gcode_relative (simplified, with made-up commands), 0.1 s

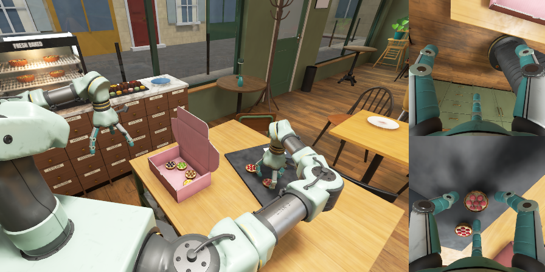R 574 -426 52, 0 0 -100, -53 85 0, 74, tips 0 -45 147, 39 22 146, -39 22 146. L 514 229 210, 0 0 -100, 0 -100 0, 142, tips 0 82 147, 71 -41 147, -71 -41 147. Base. Camera -113 -266 687, 83 15 -54, 17 -98 0

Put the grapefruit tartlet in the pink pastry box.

T1 G91 G1 X0.4 Y1.0 Z0.2 A0.0 B0.0 C0.0 S74.0
